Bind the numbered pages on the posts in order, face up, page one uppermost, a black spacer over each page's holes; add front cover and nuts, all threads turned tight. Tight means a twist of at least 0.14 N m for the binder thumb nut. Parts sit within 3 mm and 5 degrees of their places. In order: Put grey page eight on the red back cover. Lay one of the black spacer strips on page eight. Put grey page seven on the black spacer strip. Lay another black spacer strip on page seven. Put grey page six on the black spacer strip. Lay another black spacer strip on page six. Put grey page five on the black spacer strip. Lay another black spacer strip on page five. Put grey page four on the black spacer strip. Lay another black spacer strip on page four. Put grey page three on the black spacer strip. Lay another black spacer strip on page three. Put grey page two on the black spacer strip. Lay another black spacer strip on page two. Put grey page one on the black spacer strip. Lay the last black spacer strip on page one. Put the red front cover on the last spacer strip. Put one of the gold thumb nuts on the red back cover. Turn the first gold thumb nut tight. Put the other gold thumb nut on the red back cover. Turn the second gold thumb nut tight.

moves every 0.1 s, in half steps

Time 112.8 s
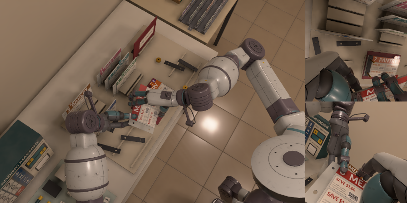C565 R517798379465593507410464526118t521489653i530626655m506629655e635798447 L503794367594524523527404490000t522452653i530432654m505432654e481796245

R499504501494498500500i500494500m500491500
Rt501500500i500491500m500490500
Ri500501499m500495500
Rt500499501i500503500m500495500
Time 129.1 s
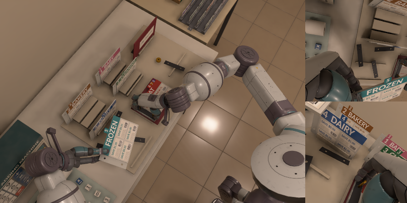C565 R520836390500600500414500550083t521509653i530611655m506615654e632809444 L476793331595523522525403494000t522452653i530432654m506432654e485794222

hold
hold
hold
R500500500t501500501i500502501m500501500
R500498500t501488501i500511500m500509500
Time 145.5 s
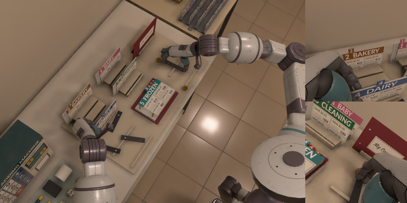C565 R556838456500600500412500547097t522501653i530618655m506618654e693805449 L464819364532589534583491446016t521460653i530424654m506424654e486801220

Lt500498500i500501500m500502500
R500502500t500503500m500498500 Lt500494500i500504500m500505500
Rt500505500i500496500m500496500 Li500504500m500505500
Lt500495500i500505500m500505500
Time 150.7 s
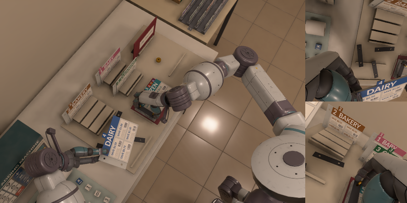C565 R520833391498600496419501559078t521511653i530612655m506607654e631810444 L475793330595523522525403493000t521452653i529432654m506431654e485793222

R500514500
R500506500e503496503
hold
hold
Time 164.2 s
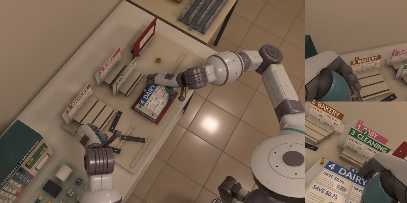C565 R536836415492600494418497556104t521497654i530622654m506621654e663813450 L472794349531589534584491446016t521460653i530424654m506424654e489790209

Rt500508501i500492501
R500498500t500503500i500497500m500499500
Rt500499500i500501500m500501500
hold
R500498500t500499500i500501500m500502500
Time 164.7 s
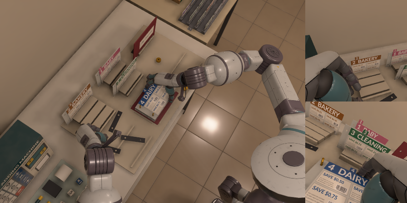C565 R536835415492600494418497556108t521495653i530624654m506622654e663813450 L472795349531589534584491446016t521460653i530424654m506424654e489790209

R500492500m500502500
R500468500t500498500i500501501m500504500
R497444497500498500500t500495499i500502501m500506500
R484438488501484501500t500495499i500503500
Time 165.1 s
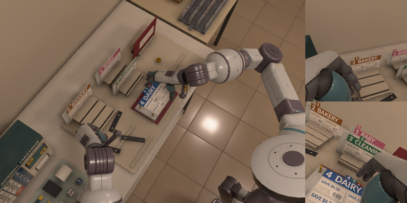C565 R535827414492600494416497555115t521491653i530627655m506627655e662810450 L472794349531589534584491446016t521460653i530424654m506424654e489790209

R469448480503470500500e470474503
R462470476503464500500t500498500e466482499
R461488475503462500500e470496497
R462500474501462501500e470504494
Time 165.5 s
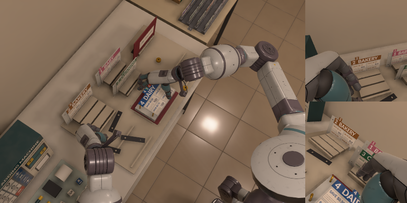C565 R528822409494600495405496530119t521488652i530628654m506628654e655807450 L472795349531589534584491446016t521460653i530424654m506424654e489790209

R462502474501462501500e470506494
R462504474501462501500e470506494
R461504475500462500500
R461504475500462500500
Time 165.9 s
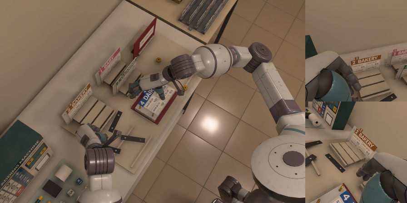C565 R519823404496600495400496502119t521488652i530628654m506628654e648808449 L472795349531589534584491446016t521460653i530424654m506424654e489790209

R462502474501462501500
R462504474501462501500
R462502474501462501500
R462504474503462500500
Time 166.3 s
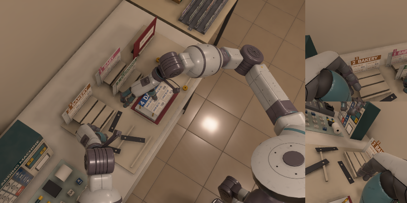C565 R511823398497600496404496473119t521488652i530628654m506628654e638809446 L472794349531589534584491446016t521460653i530424654m506424654e489790209

R462504474503462500500
R460504472503462500500
R462502474501462501500e445496480
R462502474500462500500
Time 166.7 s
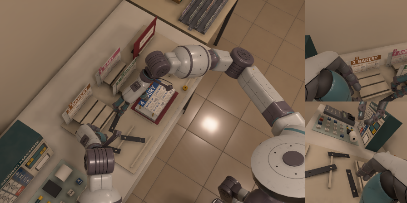C565 R504824393498600497413497450119t521488652i530628654m506628654e626810442 L472795349531589534584491446016t521460653i530424654m506424654e489790209

R462502474501462499500
R460504472503462500500
R460504472501462501500
R462504474503462500500
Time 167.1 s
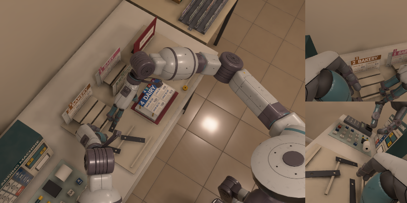C565 R495825387500600497431498427119t521488652i530628654m506628654e612810436 L472795349531589534584491446016t521460653i530424654m506424654e489790209

R462502474503462500500
R462502474503464500500
R465506473503466500500
R472518480503474500500e457492470
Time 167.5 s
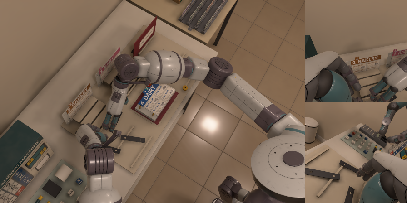C565 R488826382500600499454499411119t521488652i530628654m506629654e598808427 L472795349531589534584491446016t521460653i530424654m506424654e489790209

R481526488501482501500e476498481
R493518496e491502492
R500506500e499502499
hold
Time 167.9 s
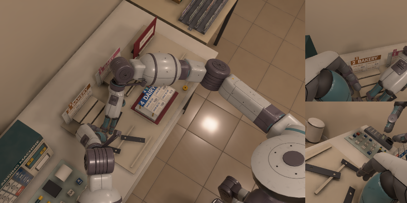C565 R485829380500600500461500408119t521488653i530628654m506629654e595808424 L472795349531589534584491446016t521460653i530424654m506424654e489790209

R500500500
hold
hold
Rt500503501i500497501m500497500
Rt500507501i500493501m500493500
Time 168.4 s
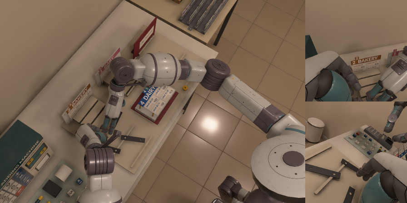C565 R485829380500600500461500408119t521489653i530628654m506628654e595808424 L472795349531589534584491446016t521460653i530424654m506424654e489790209

Rt500505500i500490500m500490500
Rt500504500i500498499m500495500
Rt500503500i500499499m500496500
Rm500499500
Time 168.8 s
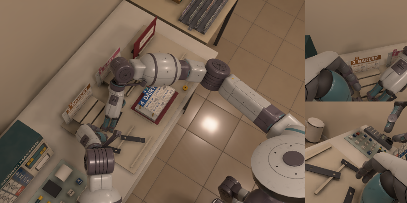C565 R485829380500600500461500408102t521496653i530619654m506619654e595808424 L472795349531589534584491446016t521460653i530424654m506424654e489790209

Rt500506501i500495501m500497500
Rt500501500i500499500m500499500
R500510500t500502500i500497500m500499500
R500526500t500498499i500501499
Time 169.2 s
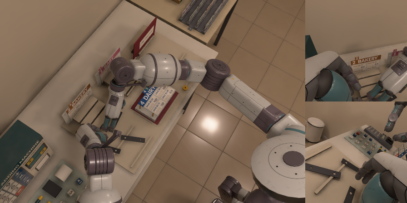C565 R485831380500600500461500408097t521499654i530616655m506617654e595808424 L472794349531589534584491446016t521460653i530424654m506424654e489790209

R499540501t500499500i500501500
R499544501t500499500
R500540500500502500500
R500532500
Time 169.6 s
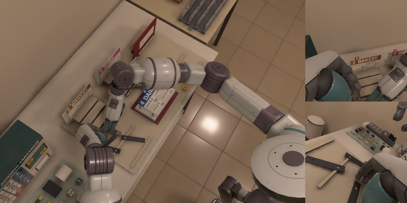C565 R485839380500600500460500408099t521498654i530618655m506617654e597813424 L472795349531589534584491446016t521460653i530424654m506424654e489790209

R500522500
R500510500
hold
Rm500501501
hold
Rt500502500i500497500m500496501
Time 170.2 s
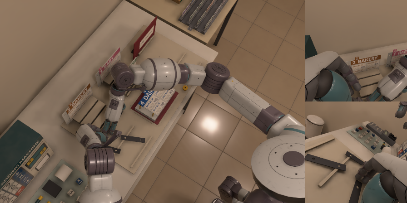C565 R485840380499600499460499408099t521498653i530618655m506617654e597815424 L472794349531589534584491446016t521460653i530424654m506424654e489790209

Rt500506500i500493500m500492500
Rt500509500i500491500m500489500
Rt500512500i500490500m500488500
Rt500511500i500495500m500499500
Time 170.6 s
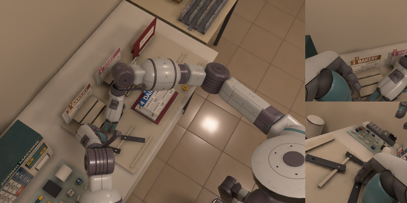C565 R485840380499600499460499408086t521503653i530608655m505612655e597815424 L472794349531589534584491446016t521460653i530424654m506424654e489790209

Rt500505500i500496500
R500510503501500499500t500502500i500498500m500499500
Rt501506500i500495500m500496500
Rt501511500i500492500m500495500
Rt501512500i500491500m500495500
hold
hold
hold
L499502501
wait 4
R499508501
R499506501
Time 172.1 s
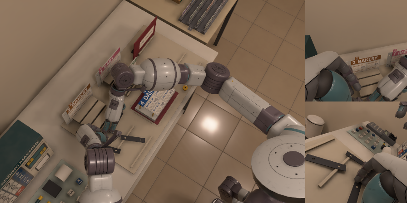C565 R485840380499600500460500408084t521506653i530608654m505612654e597814424 L472794349531589534584491446016t521460653i530424654m506424654e489790209

R500494503
R500474503
R501446501500504500500e496466507
R508422500500512500500
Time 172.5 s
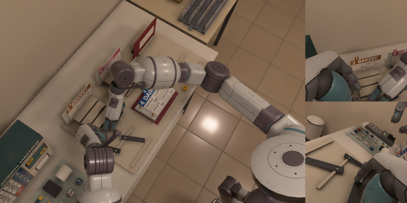C565 R485835381500600500459500409083t521506653i530608655m506611654e597811425 L472795349531589534584491446016t521460653i530424654m506424654e489790209

R517424505500522500500
R523446507500532500500
R526470510500538500500
R525484509500538500500
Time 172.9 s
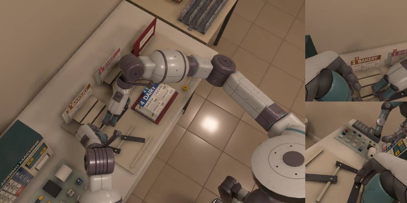C565 R489823382500600500440500420083t521506653i530608655m506611654e603806430 L472795349531589534584491446016t521460653i530424654m506424654e489790209

R526490507500538500500e547494532
R527494509500538500500e550492532
R527496509500538500500
R527500509499538499500
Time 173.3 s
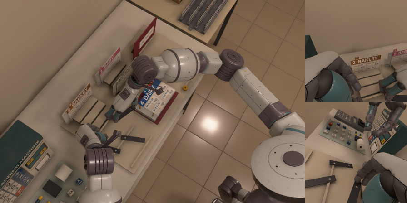C565 R494821383500600501422500437083t521506653i530608655m506611654e613805437 L472795349531589534584491446016t521460653i530424654m506424654e489790209

R526502507497540500500
R525502509499540501500
R527500509500538500500
R527500509501538499500
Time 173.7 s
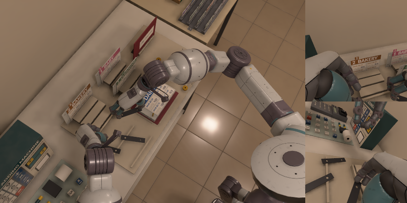C565 R501821385500600500406500466083t521506653i530608655m506611654e621805441 L472795349531589534584491446016t521460653i530424654m506424654e489790209

R526500507501538499500
R526502507500538500500
R525502509500538500500e520486510
R527502509500538500500e519486509
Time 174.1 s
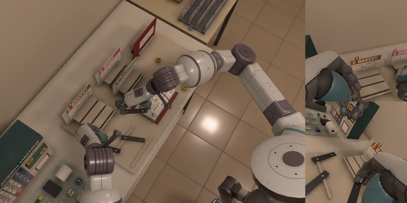C565 R506821387500600500400500491083t521506653i530608655m506611654e626803443 L472795349531589534584491446016t521460653i530424654m506424654e489790209

R527498509501538499500
R526500507501538499500
R524500506501538499500
R526500507500540500500
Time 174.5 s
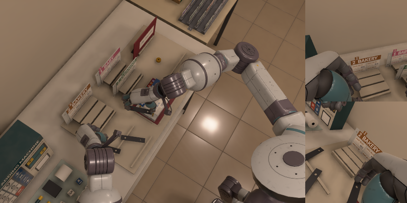C565 R511821388500600500402500519083t521506653i530608655m506611654e629802444 L472795349531589534584491446016t521460653i530424654m506424654e489790209

R526500510500540500500
R525502509501538499500
R522506506501532499500
R516514503501524499500
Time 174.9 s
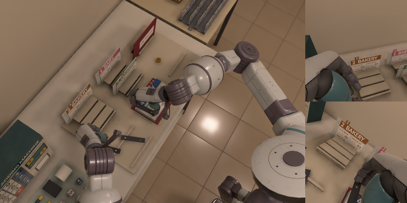C565 R517822390499600499413500549083t521506653i530608655m506611654e629801444 L472795349531589534584491446016t521460653i530424654m506424654e489790209

R510516504501514499500
hold
R500502500
hold
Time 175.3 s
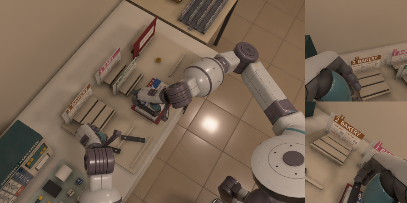C565 R519824391500600500416500554083t521506653i530608655m506611654e629802444 L472795349531589534584491446016t521460653i530424654m506424654e489790209

hold
R503500503e507492504
R506502505500498500500
R504504504
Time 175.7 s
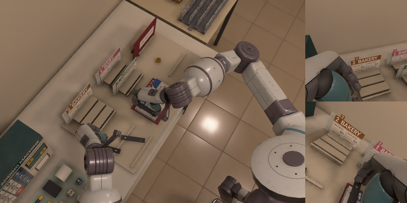C565 R519824391500600500416500554083t521506653i530608655m506611654e630801445 L472795349531589534584491446016t521460653i530424654m506424654e489790209

R503508503500498500500
R499508501
R499510501
R500512500
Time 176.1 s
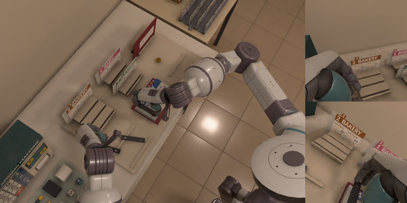C565 R519825391500600500415500553083t521506653i530608655m506611654e630802445 L472795349531589534584491446016t521460653i530424654m506424654e489790209

R500514500
R499516501
R499516501
R501512499
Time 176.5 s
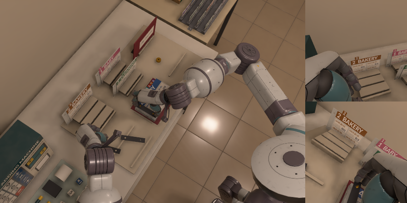C565 R519829392500600500415500553082t521506653i530608655m505609654e631804445 L472795349531589534584491446016t521460653i530424654m506424654e489790209

R501508493
R501522496
R500534500
R499536501
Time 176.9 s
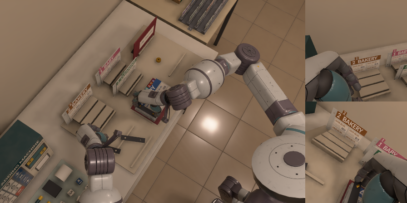C565 R520829391499600500415499553080t520507653i530609654m505607654e631805445 L472794349531589534584491446016t521460653i530424654m506424654e489790209

R499536501
hold
hold
hold
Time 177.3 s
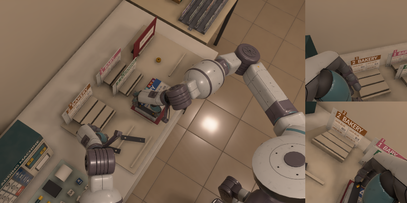C565 R519829391499600500415499553081t520507653i530608654m505607654e631805445 L472794349531589534584491446016t521460653i530424654m506424654e489790209

hold
R499520501
R500506500
R500498500499502501500e501494501
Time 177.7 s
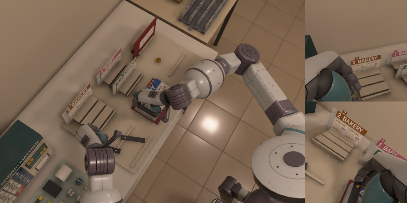C565 R520829391500600500415500553080t521507653i530609654m505607654e631805445 L472795349531589534584491446016t521460653i530424654m506424654e489790209

R500494500497504503500
R501494499
hold
hold
